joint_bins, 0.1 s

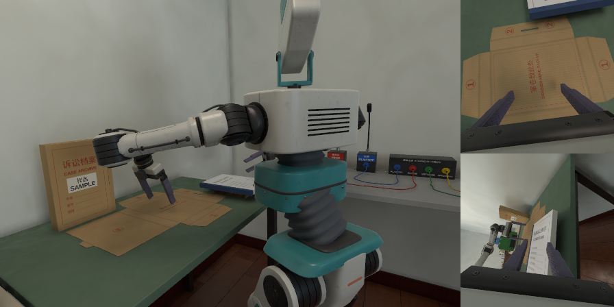R joints 62 34 -62 40 -40 84 -19, 591 -166 112, 3 95 -30, 17 -30 -94, 50. L joints 66 67 -72 92 -85 69 -42, 504 331 57, 17 -33 -93, -89 -46 0, 124. Torso joints 326. Base. Camera -534 579 407, 86 -49 -17, -50 -87 -3

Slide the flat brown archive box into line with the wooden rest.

127 125 128 122 128 130 125 100 125 127 127 127 127 125 127 247 128 128 128 128
